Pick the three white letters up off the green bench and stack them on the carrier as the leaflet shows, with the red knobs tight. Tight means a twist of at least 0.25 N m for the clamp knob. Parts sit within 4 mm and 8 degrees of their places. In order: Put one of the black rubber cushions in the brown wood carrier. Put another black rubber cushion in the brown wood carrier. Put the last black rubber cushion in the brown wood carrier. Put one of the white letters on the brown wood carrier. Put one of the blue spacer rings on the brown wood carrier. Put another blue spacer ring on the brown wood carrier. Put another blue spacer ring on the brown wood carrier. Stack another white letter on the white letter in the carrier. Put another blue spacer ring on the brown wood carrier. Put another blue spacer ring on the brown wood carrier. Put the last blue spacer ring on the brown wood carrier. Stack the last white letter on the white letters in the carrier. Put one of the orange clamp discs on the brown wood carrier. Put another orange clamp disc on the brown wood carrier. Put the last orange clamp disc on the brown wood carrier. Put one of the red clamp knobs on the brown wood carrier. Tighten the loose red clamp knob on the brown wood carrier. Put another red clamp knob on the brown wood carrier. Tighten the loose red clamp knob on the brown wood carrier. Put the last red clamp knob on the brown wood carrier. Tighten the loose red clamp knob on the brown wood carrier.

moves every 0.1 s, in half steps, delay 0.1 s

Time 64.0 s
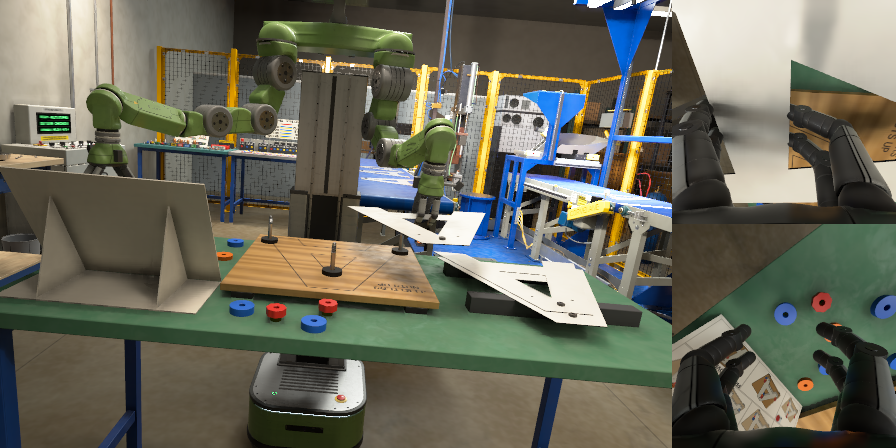C512 R351559546500600500552500585072t518456647i518544647m482544647r482456647e404503603 L565562562498599515496515401066t519499638i518417642m482419643r482498639e548517626

L402490491
L400492497496500505500
L402490501
L401490505498500503500
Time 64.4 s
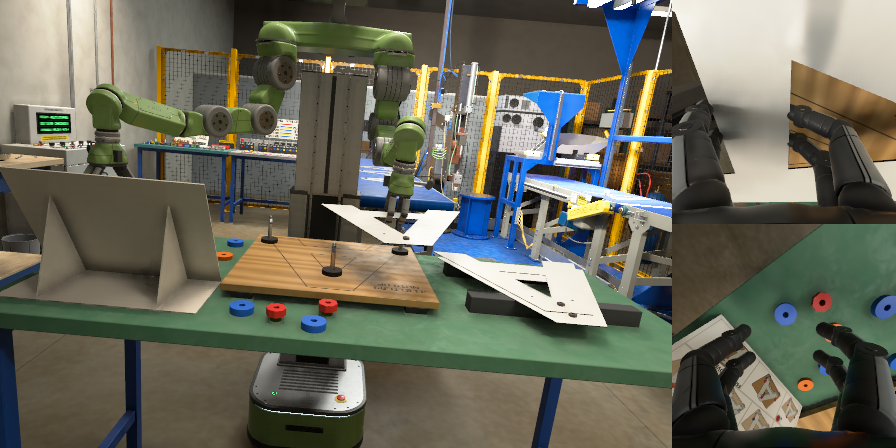C512 R351559546500600500552500585072t518456647i518544647m482544647r482456647e404503603 L543562560497599516496516401066t519499638i518417642m482419643r482498639e544517626

L403492509498500503500
L404498511
L405504514498500503500
L408510513
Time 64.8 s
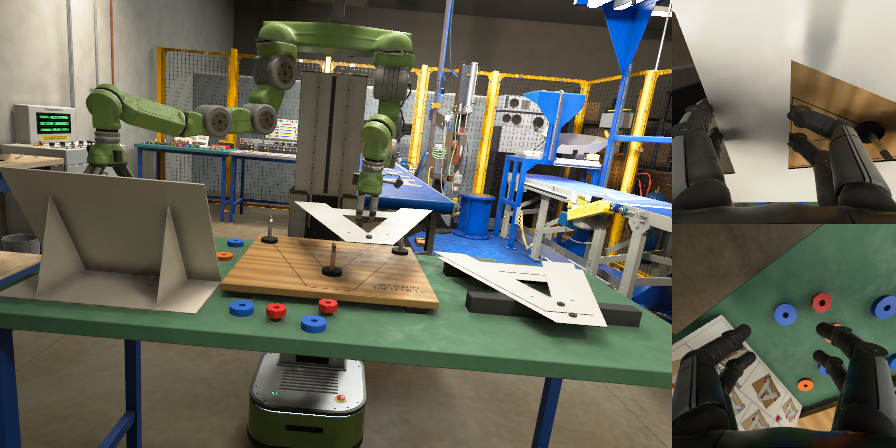C512 R350559546500600500552500585072t518456647i518544647m482544647r482456647e404503603 L522563561496598517495517402066t519499638i518417642m482419643r482498639e540518625

L423514513496500505500
L437514511
L461512507
L481508505
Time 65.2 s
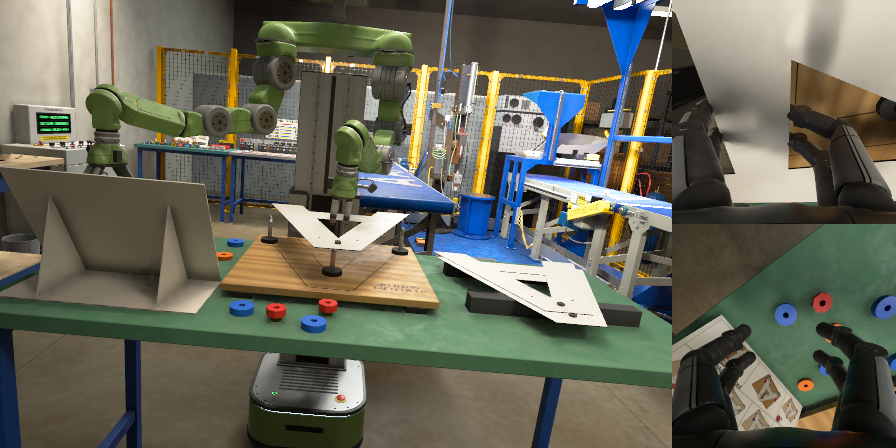C512 R350560546500600500552500585072t518456647i518544647m482544647r482456647e404503603 L505568563495598518495517402066t519499638i518417642m482419643r482498639e536523623

Le502462507
L502492501496500502500
hold
hold
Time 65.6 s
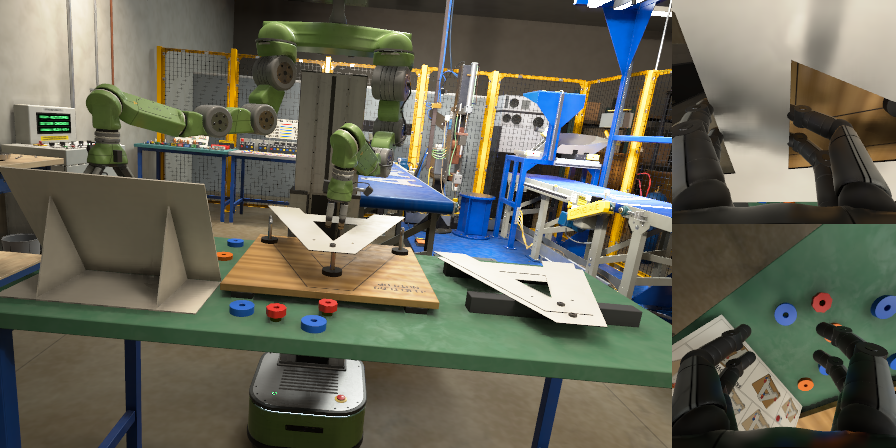C512 R351559546500600500552500585072t518456647i518544647m482544647r482456647e404503603 L504570563494598518495517402066t519499638i518417642m482419643r482498639e535525623

hold
hold
L503490502
L506488502
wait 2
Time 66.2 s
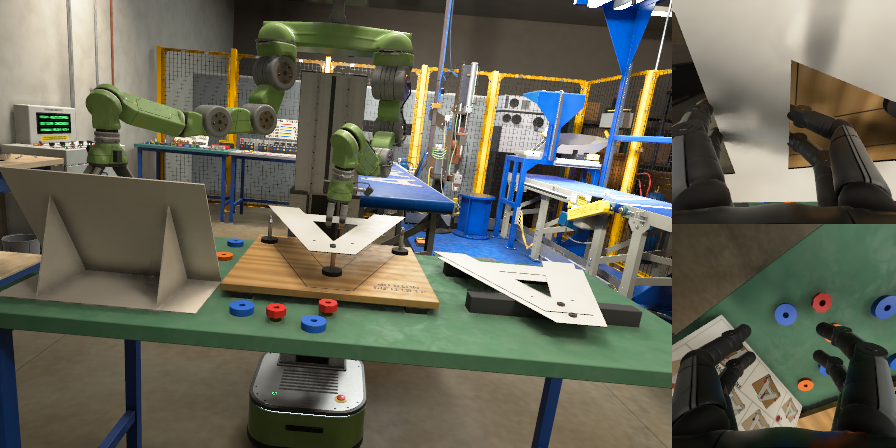C512 R350560546500600500552500585072t518456647i518544647m482544647r482456647e404503603 L504570563494598518495517402066t519499638i518417642m482419643r482498639e535525623

L502490501494500501500
Le502454507
hold
hold
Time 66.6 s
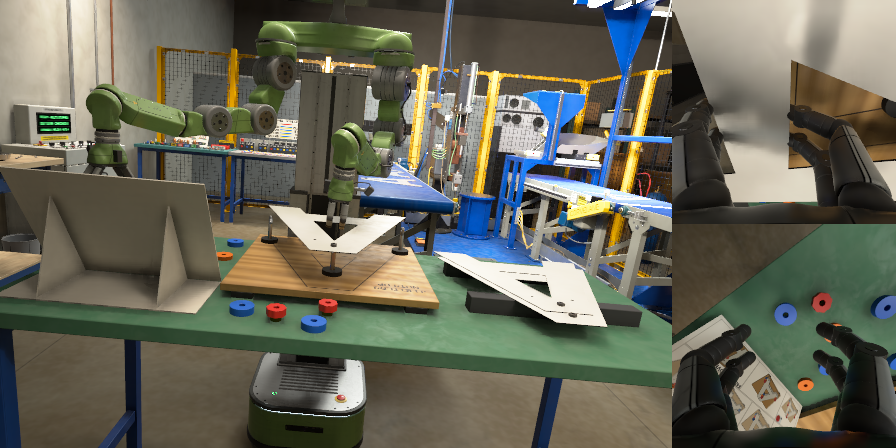C512 R350560546500600500552500585072t518456647i518544647m482544647r482456647e404503603 L504570563494598517495517402066t519499638i518417642m482419643r482498639e535526623

L503492502494502501500
L504494501
L504498501
L502502501497500500500e498498496
L502508501498500499500e499498494
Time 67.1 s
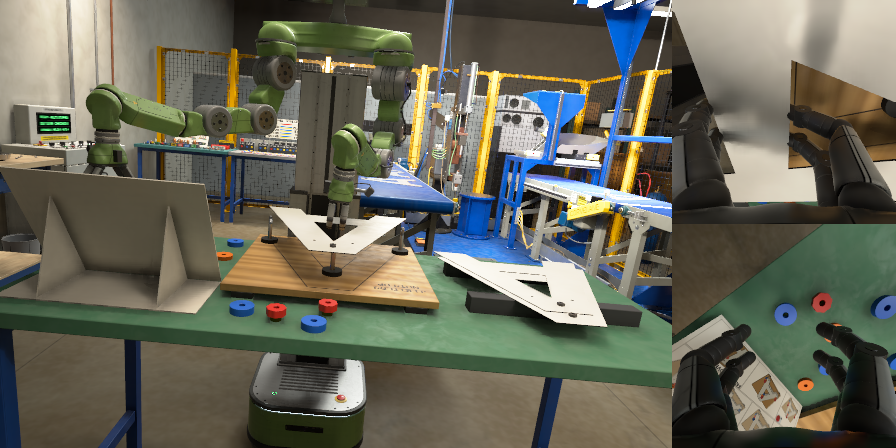C512 R350559546500600500552500585072t518456647i518544647m482544647r482456647e404503603 L505571563494598517494517402066t519499638i518417642m482419643r482498639e535526623

L502512501500500500500e498502493
L502512501e499504494
L503508500e500502497
L503506502e500502500
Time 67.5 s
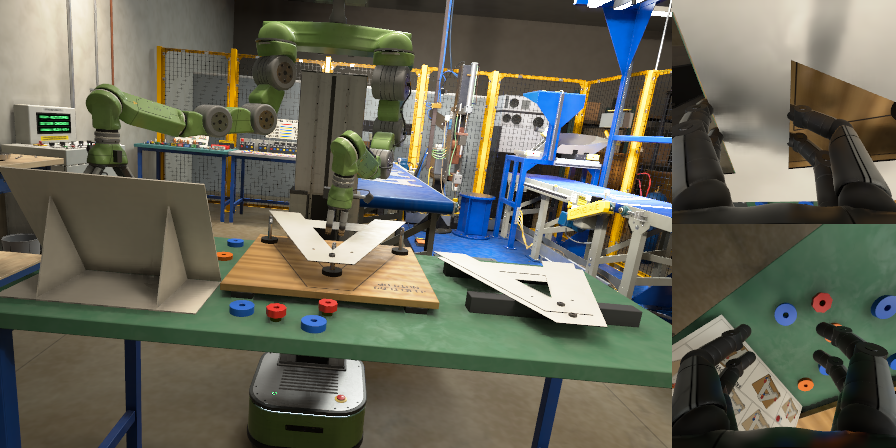C512 R350560546500600500552500585072t518456647i518544647m482544647r482456647e404503603 L504575563494598520494519402066t519499638i518417642m482419643r482498639e535527623

L502504504
L502504507
L504502508
L502500507
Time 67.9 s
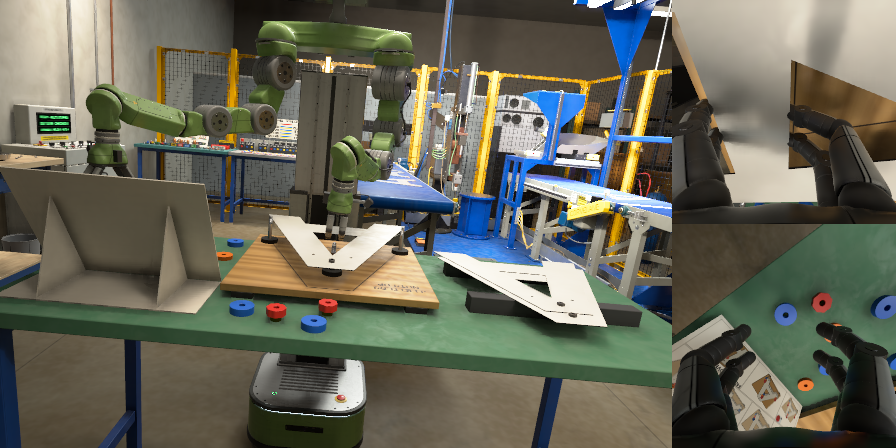C512 R350559546500600500552500585072t518456647i518544647m482544647r482456647e404503603 L505578563494598519494519402066t519499638i518417642m482419643r482498639e535528623

L502502504
L502502501
L502506501494500501500
L502510501493500499500
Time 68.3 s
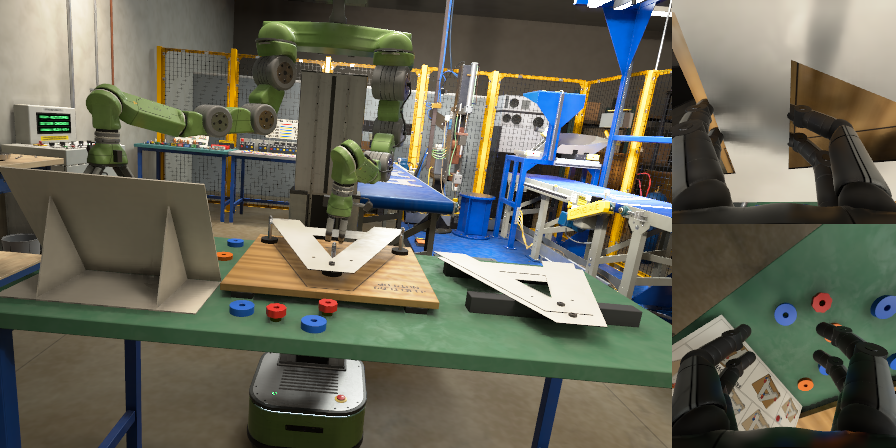C512 R350559546500600500552500585072t518456647i518544647m482544647r482456647e404503603 L505581564494598519494519402066t519499638i518417642m482419643r482498639e535529624

L503516500492500501500
L503518500492500501500
L502516501492500501500
L502512501492500501500
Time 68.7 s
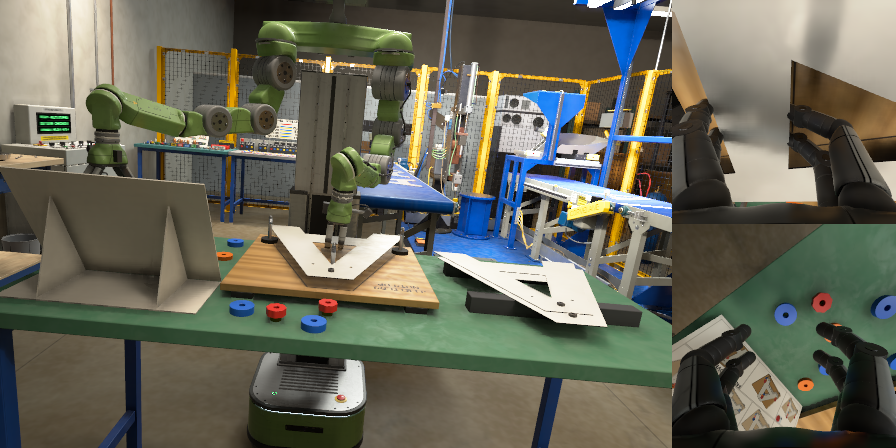C512 R350559546500600500552500585072t518456647i518544647m482544647r482456647e404503603 L505587564494598517494517402066t519499638i518417642m482419643r482498639e536532626

L502508501492500501500
L502500501
hold
Lt500489492
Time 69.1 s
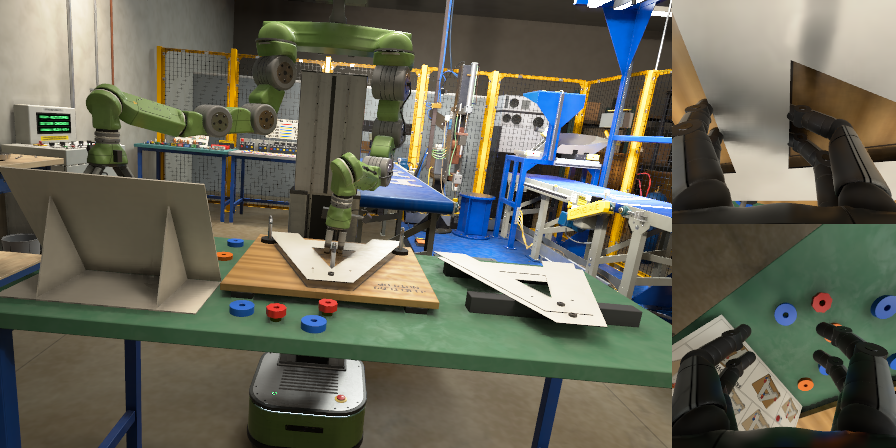C512 R350559546500600500552500585072t518456647i518544647m482544647r482456647e404503603 L505590563494599515494514401066t519499637i518417642m482419643r482498639e536533627

Li500516507
Lt500512507i500502502m500500501r500508505
Lt500520509i500503503m500503503r500510505
Li500505503m500505503r500511505
